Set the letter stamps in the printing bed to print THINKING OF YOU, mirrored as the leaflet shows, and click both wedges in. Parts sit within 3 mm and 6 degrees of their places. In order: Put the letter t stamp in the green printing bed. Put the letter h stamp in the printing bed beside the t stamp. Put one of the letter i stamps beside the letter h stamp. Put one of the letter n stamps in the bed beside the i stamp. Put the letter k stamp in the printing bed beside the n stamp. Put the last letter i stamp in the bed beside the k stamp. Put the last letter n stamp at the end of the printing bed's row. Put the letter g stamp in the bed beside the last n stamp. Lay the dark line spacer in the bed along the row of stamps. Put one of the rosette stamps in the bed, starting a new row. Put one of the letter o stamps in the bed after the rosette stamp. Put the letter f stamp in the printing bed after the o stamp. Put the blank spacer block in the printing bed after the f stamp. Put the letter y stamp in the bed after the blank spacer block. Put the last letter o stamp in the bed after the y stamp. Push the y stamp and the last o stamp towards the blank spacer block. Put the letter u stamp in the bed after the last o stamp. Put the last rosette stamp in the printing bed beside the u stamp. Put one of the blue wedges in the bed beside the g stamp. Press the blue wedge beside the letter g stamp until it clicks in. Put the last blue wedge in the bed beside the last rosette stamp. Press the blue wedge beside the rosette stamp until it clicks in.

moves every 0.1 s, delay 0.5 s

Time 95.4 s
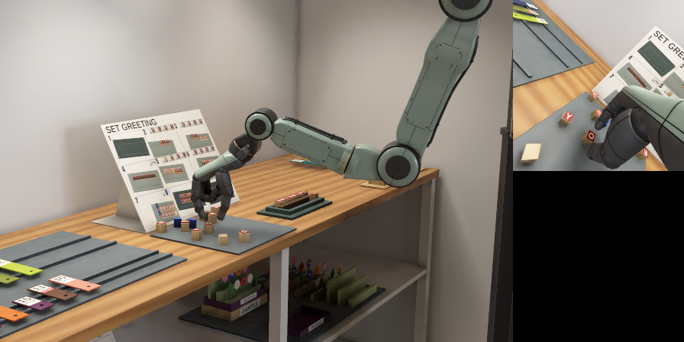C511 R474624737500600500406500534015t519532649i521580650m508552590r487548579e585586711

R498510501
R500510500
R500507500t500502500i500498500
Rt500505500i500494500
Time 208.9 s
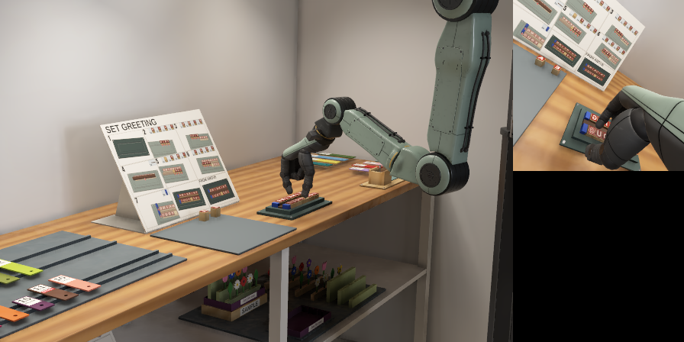C511 R531619787500600500433500574022t519528649i520585650m508552589r486548580e610591709

R509493507500515499500
R505497504500508499500
hold
hold
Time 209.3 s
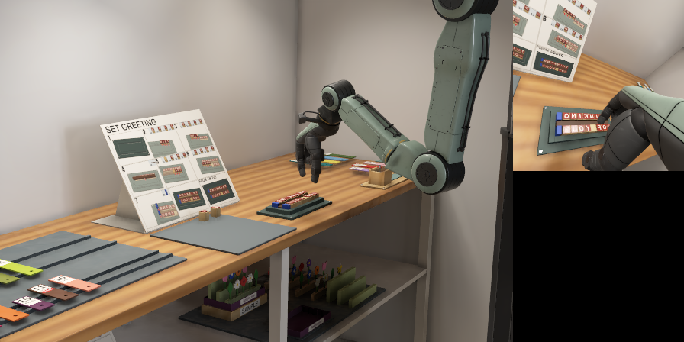C511 R540609793499600500470500595038t519517649i519595650m508552589r486548580e608591711

hold
hold
hold
hold
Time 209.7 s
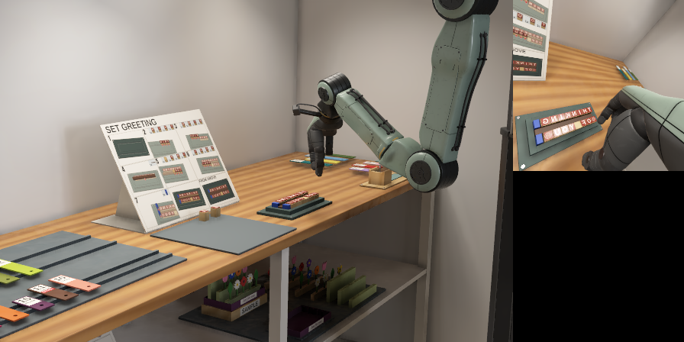C511 R544605796499600500494500600038t519517649i519596650m508552589r486548580e605590713

hold
hold
hold
hold
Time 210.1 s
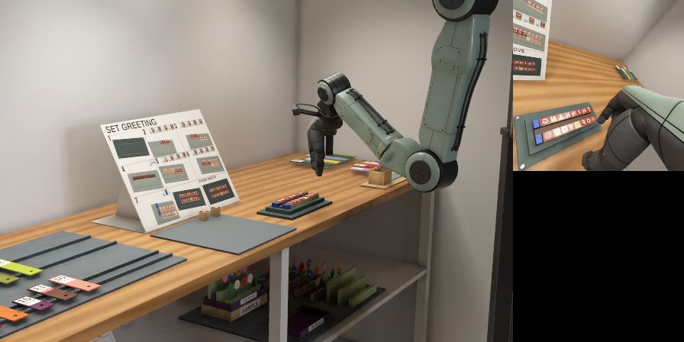C511 R544605796500600500494500600038t519517649i519596650m508552589r486548580e605590713

hold
hold
hold
hold
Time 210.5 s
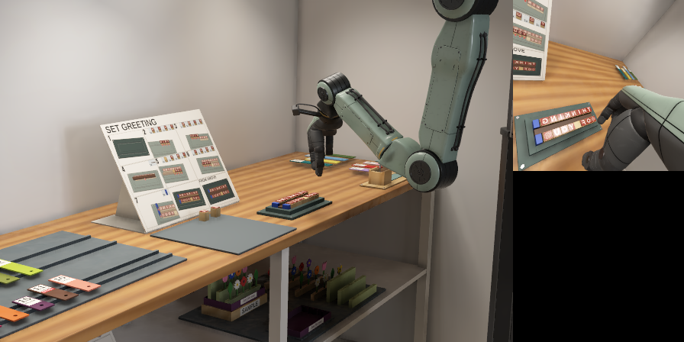C511 R544605796500600500494500600038t519517649i519596650m508552589r486548580e605590713

done
